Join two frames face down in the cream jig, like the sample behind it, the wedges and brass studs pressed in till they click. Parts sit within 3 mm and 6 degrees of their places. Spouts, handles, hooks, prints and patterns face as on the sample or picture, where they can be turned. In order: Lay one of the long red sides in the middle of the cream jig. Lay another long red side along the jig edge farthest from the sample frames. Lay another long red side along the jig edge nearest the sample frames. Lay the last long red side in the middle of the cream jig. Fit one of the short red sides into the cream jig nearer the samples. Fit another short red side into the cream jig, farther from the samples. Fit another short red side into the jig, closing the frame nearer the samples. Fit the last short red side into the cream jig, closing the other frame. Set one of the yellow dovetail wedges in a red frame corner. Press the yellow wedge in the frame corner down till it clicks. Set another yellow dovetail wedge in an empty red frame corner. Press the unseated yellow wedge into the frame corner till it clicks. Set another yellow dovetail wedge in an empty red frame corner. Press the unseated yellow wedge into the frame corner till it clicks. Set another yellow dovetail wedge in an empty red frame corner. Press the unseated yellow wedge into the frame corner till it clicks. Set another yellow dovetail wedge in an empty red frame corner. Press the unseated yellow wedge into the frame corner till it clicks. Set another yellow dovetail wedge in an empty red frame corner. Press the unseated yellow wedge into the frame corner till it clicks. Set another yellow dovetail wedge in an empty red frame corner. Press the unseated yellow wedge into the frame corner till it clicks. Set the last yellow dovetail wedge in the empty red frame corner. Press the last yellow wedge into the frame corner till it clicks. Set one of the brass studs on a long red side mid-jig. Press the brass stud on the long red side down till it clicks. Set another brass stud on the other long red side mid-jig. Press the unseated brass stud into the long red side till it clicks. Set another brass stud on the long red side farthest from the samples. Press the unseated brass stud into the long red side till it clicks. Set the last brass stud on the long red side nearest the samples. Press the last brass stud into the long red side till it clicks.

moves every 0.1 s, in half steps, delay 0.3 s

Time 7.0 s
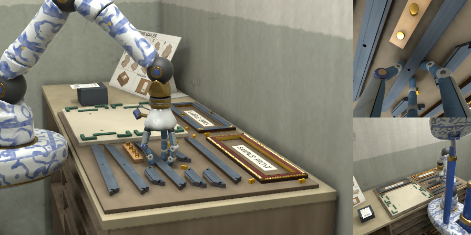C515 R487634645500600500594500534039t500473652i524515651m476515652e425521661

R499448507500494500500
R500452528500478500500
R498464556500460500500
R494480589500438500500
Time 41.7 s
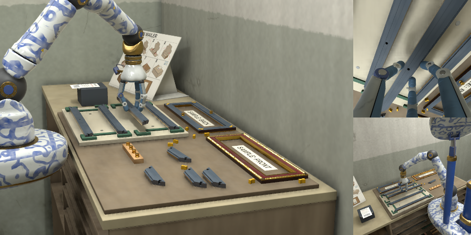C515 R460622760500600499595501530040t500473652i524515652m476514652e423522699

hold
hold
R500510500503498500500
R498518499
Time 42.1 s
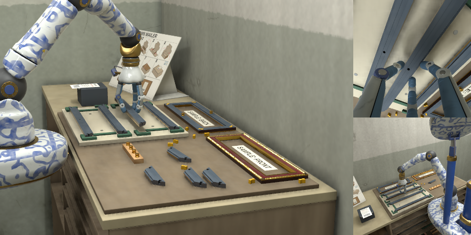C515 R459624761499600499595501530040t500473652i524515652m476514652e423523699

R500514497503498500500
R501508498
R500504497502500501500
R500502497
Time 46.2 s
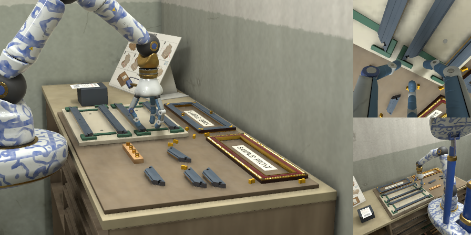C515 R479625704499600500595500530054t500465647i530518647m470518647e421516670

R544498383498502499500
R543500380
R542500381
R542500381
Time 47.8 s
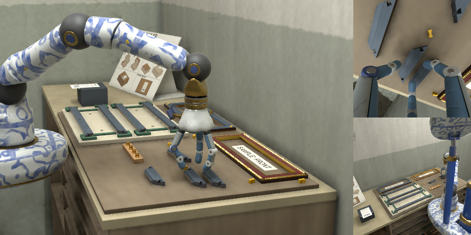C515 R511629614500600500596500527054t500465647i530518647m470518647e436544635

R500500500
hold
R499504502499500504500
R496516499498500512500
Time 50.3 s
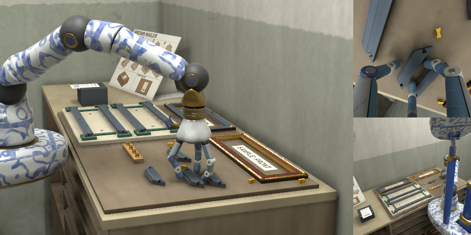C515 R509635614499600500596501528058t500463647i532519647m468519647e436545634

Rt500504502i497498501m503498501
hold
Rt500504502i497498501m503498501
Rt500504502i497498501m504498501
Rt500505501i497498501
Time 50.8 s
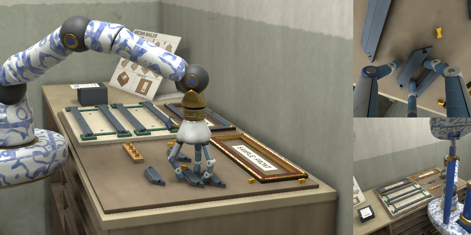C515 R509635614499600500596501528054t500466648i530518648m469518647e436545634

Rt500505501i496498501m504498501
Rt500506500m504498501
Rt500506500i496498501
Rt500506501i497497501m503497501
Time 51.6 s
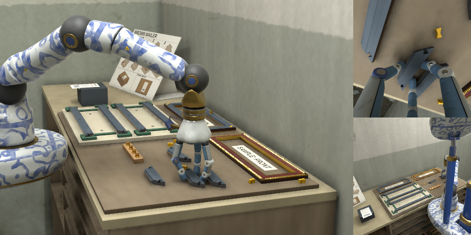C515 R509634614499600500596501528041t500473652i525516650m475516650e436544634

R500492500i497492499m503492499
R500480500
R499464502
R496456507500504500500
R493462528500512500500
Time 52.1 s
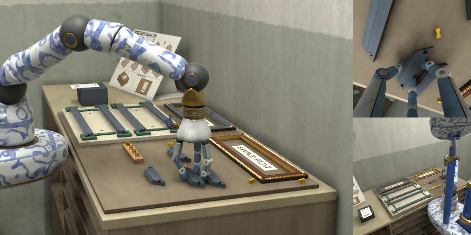C515 R509632614499600500596500528040t500473653i525515652m475514652e435544634

R488474555500524500500
R481484585500538500500
R473494610502548501500e480450549
R468500622502552501500e481452554
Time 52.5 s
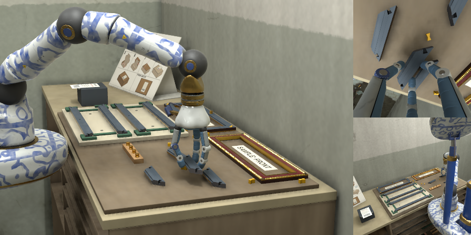C515 R508625620500600500598500518040t500473653i525514652m475514652e432537638

R470500623500554500500e483458561
R469498628500556500500
R469498628502556501500
R468500625502554501500
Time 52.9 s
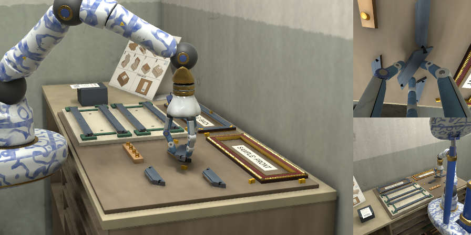C515 R502624645500600500598500480040t500473653i525514652m475514652e428526650

R468500625502556501500
R468498625502556501500
R468500625502556501500
R468500625502554501500
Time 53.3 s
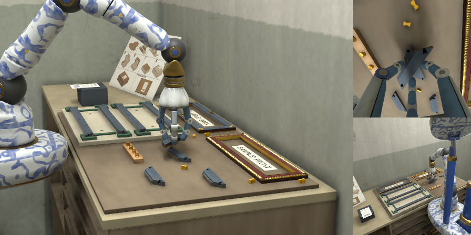C515 R495624673500600500582500442040t500473653i525514652m475514652e425520665

R470500626502554501500
R473500613500550500500
R476500597500544500500e498502540
R483500564502530501500e501502524
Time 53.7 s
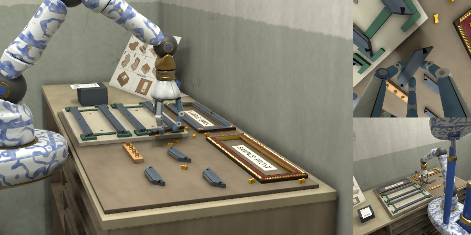C515 R488624700499600500552501414040t500473653i525514652m475514652e423518679

R491502532502516501500e500502513
hold
R500500503
hold
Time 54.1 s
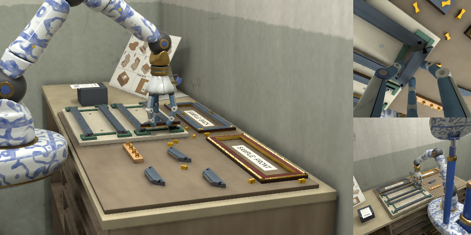C515 R485624715498600500530500405040t500473653i525514652m475514652e423519686

hold
R498510499500500497500
R498518499
R498514499
R499506502
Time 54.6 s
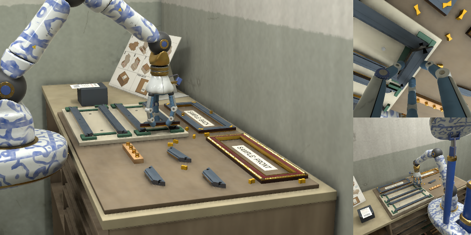C515 R485625716499600500530501405040t500473653i525514652m475514652e423519686

R499502504
R498500506
R500502503
R500506500
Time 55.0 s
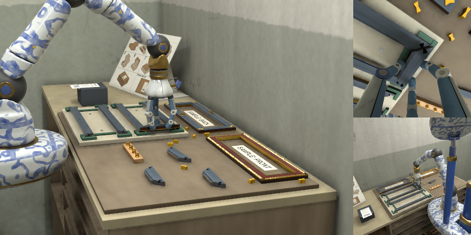C515 R484627716500600500530500405040t500473653i525514652m475514652e423519686

R500508500
R500508500
hold
R501502498
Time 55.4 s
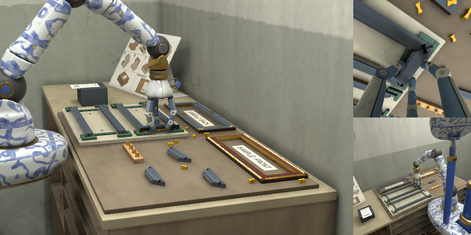C515 R484628716500600500530500405040t500473653i525514652m475514652e424520687

hold
hold
Rt500508498i498495499m502495499
Rt500503500i499498500m501498500
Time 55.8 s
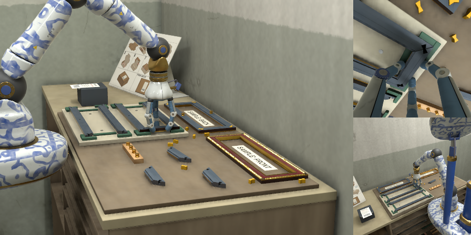C515 R484629716500600500530500405040t500473653i525514652m475514652e424520687

Rt500499500i501500500m499500500
Ri501501500m499501500
Rt500498499i502501499m498501499
Rt500497499i503501499m497501499
Rt500496498i503501499m496501499
Rt500497495i502500497m498501497
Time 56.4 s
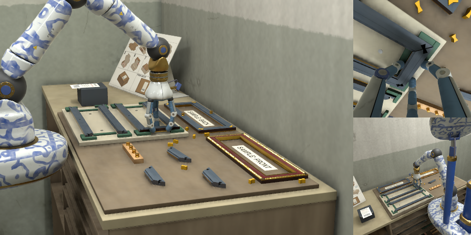C515 R484629716500600500530500405043t500471653i526516652m475516652e424520687

Ri504502496m497502497
Rt500495497i507503496m494503497
Ri505503498m495503498
Rt500498499i501501499m498501499
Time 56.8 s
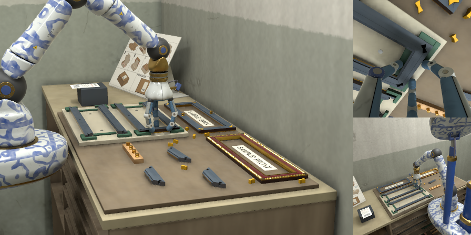C515 R484629716500600500530500405049t500468648i528516649m472517649e424520687

R500498500i499499500m501499499
R500492500i498499500
R498484499
R501480490500506500500
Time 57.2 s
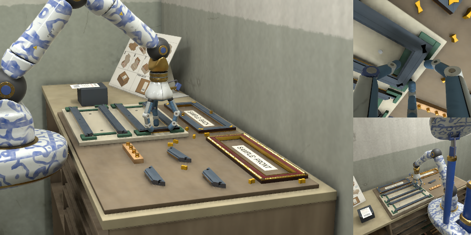C515 R484629716500600500530500405057t500464647i532518647m468519647e424520687

R504482477500518500500
R512490448500540500500m501500500
R520496417500560500500
R526500394502578501500
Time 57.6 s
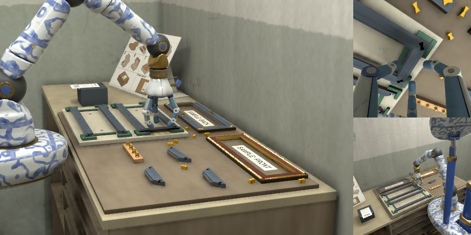C515 R485626714500600500524500403055t500465647i530518647m469518646e422519686

R528500383502586501500
R527500377499590502500
R528500380499590502500
R527500384499586502500e520510470
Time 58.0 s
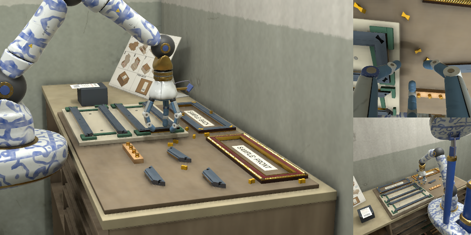C515 R490625692499600501469501405054t500465647i530518647m470518646e422518681

R525502393497578500500e520514470
R518510419498558499500e520514480
R511520449498538499500
R506522477498518499500
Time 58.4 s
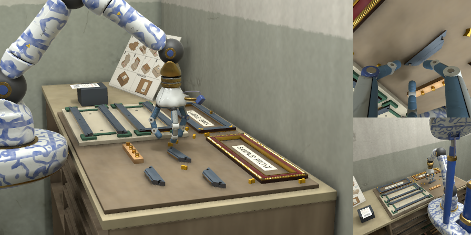C515 R495625667499600501418500443054t500465647i530518647m470518646e427520674

R502520494
R500512500500500500500
hold
hold
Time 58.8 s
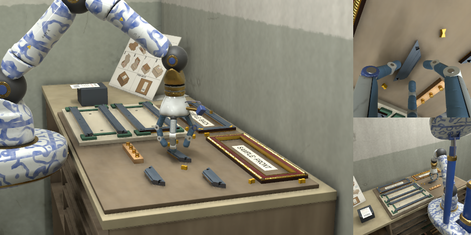C515 R497630660499600501409500458054t500465647i530518647m470518646e430523673

hold
R496502505498500499500t500498500i502501500m498501500
R495506509
R496512507t500499500
R499516502
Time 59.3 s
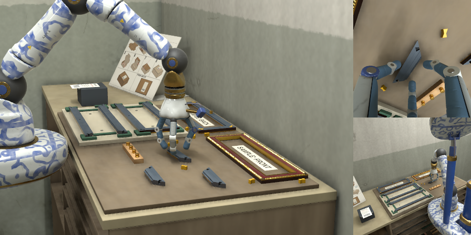C515 R497630660499600501409500458054t500464647i530518647m470518646e430523673

R500516500
R500514500
hold
hold
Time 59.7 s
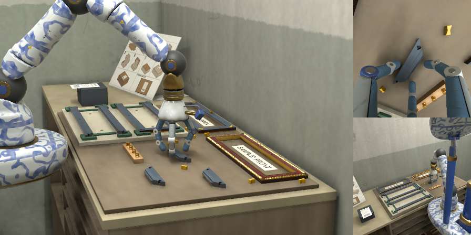C515 R496633661500600500409500458058t500463647i532519647m468519646e431524674

hold
hold
R500500500t500508500i495497500m504497500
Rt500504502i497498501m503498501
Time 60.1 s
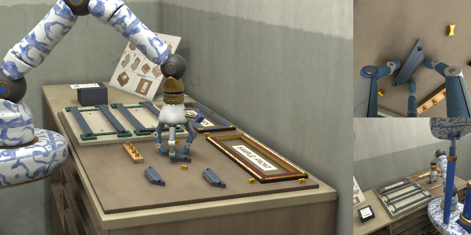C515 R496635662500600500409500458058t500463647i532519647m468519646e431524674

Rt500504502i497498501m503498501
Rt500504502i497498501m503498501
Ri497498501m503498501
Rt500505501i496498501m504498501
Rt500505501i496498501
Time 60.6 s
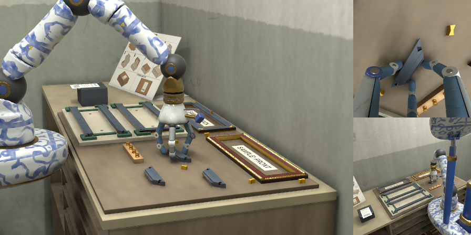C515 R496635662500600500409500458048t500469649i528516648m471517647e431524674

Rt500505501m504498501
Rt500505501i497497501m503497501
Rt500506500i497496501
Rt500508499m502496501
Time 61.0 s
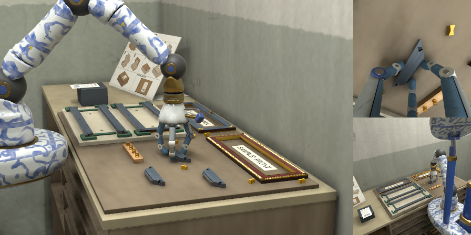C515 R496635662500600500409500458042t500472651i525516649m474516649e431524674

Ri498495501m502495501
R500500500i498494501m501494501
R500490500i498493500m502493500
R500478500
R499464502
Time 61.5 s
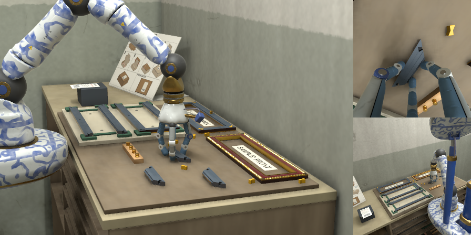C515 R496634662500600500409500458040t500473652i524515652m475515651e431524674

R495456506499498502500
R485462524499492502500
R471472547500486500500
R454486574500476500500
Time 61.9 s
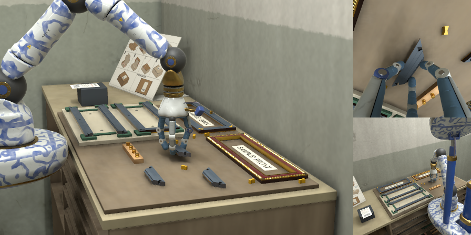C515 R496627662500600500409500458040t500472653i524514652m475514652e428521674

R442496595500470500500
R434500607500468500500
R433500608500468503500
R433500608500468503500
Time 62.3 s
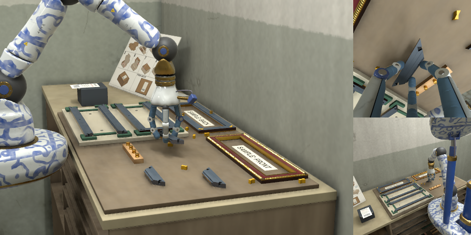C515 R487624677500600500418500443040t500472653i524514652m475514652e419515679

R433500608502466501500
R433498608502466501500e467488517
R433498608502468501500e475492518
R434500607502468501500e478496523
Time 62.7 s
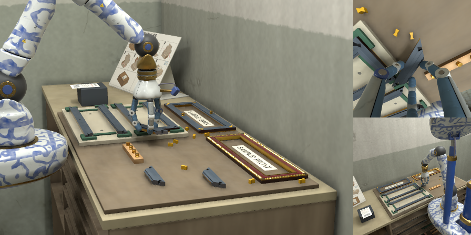C515 R472624701500600499434499425040t500472653i524514652m475514652e410511686

R434500609502466501500e483500527
R433500608502468501500e487502528
R433500608502468501500
R433500608502466501500
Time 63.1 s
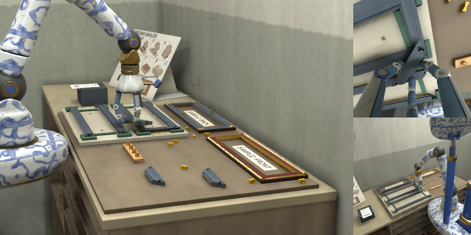C515 R458624725500600499455499411040t500472653i524514652m475514652e404510691

R434500607502468501500
R433500608502468501500
R433498608502468501500
R434500607502468501500
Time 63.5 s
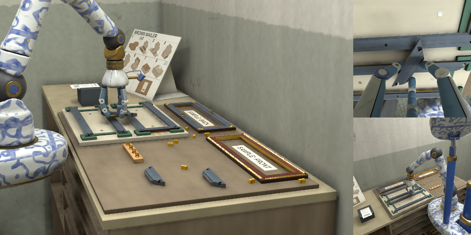C515 R443624748499600499479499402040t500472653i524514652m475514652e402511699

R434500607500466500500
R433500608502466501500
R434500607503468500500
R440500596503472500500e501536555
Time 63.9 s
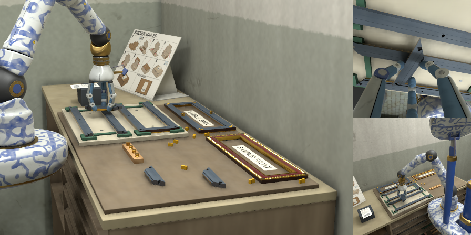C515 R429624772499600498504498400040t500472653i524514652m475514652e402516710

R450500581502476501500
R468502554502484501500
R483504527503490500500
R492502509
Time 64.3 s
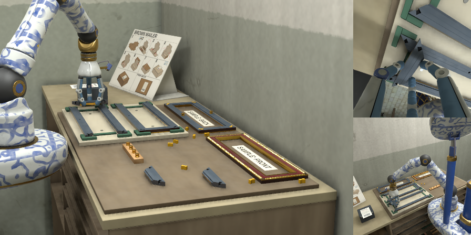C515 R416624793499600499525499403040t500472653i524514652m475514652e402524723

hold
hold
hold
hold
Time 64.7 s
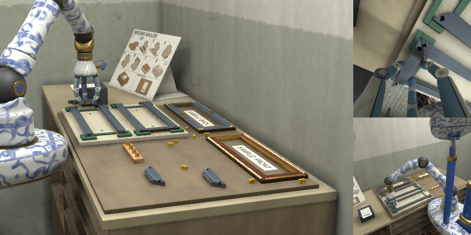C515 R413625797499600500530500405040t500472653i524514652m475514652e401526725

R503510500
R503518500
R501514498
R501506498
R501502496
R502500494
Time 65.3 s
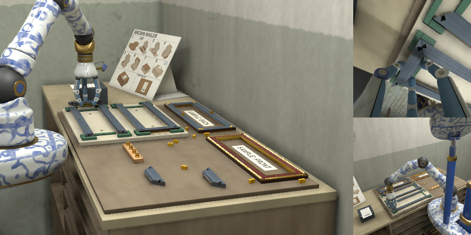C515 R414627797499600500530500404040t500472653i524514652m475514652e402526726

R501502496
R501506498
R500508500
R500508500
